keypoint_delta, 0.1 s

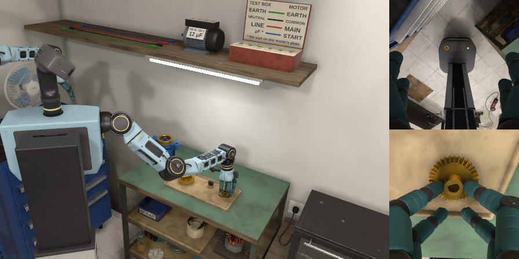R 210 1006 1292, 12 99 -6, 44 0 90, 20, tips 18 -19 132, 19 17 131, -19 16 131, -19 -16 131. L -632 622 1480, 0 100 0, 97 0 24, 112, tips 19 66 131, 19 -66 131, -19 -66 131, -19 66 131. Base. Camera 1038, 2 46 89, 100 -4 0

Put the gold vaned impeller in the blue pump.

R500500500498501496502501504t500498500i500500500m500495500r500505500 L500500500500500500500500500 B500500500
